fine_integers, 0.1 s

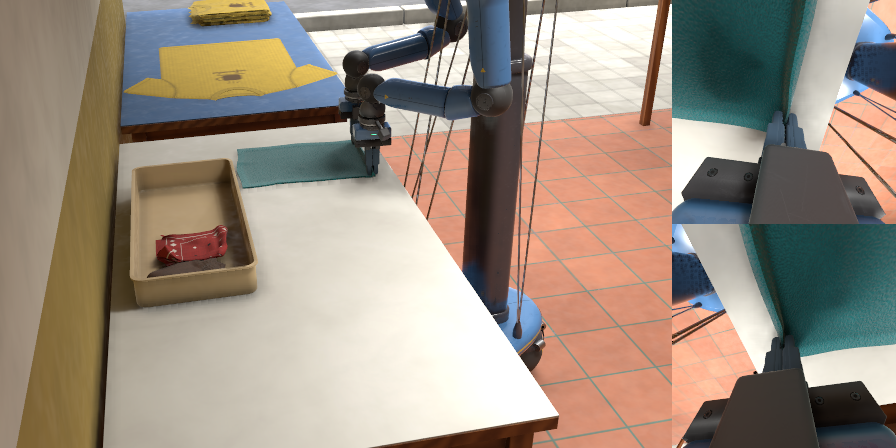R 225 -192 17, 1 0 -100, 98 -18 1, 4. L 254 20 17, 0 -1 -100, -98 17 0, 6. Base. Camera 934 1900 909, -26 -85 -47, -95 30 -2
22512,-19238,1658,24037,20116,59,432,25377,1962,1654,20159,-24040,99,638,0,0,0

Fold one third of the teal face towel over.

23738,-19506,3829,24064,20129,20,0,26622,1759,3868,20148,-24022,56,756,2,-20,-1
